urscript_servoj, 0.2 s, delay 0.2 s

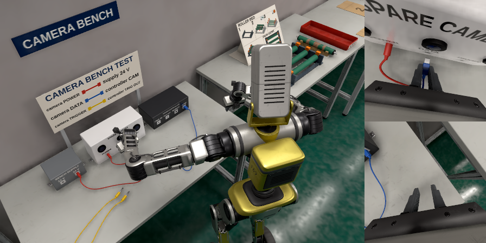R joints 56 21 -60 106 42 -105 65, 467 -61 134, 34 0 -94, 0 -100 0, 30. L joints 22 81 -42 87 68 -49 34, 437 556 45, 38 17 -91, 41 -91 0, 15. Torso joints 427. Base. Camera -614 508 1281, 67 -18 -72, -29 -96 -4
servoj([0.9751, 0.3594, -1.0439, 1.8485, 0.7397, -1.8259, 1.1302]) # right
rq_move(186) # right
servoj([0.3920, 1.4206, -0.7328, 1.5173, 1.1931, -0.8553, 0.5985]) # left
rq_move(221) # left
set_torso([0.427])
set_base([0.000, 0.000, 0.0000])

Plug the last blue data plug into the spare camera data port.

servoj([0.4096, 1.3980, -0.7256, 1.4791, 1.2023, -0.8693, 0.5601]) # left
rq_move(255) # left
set_base([0.000, 0.000, -0.0001])
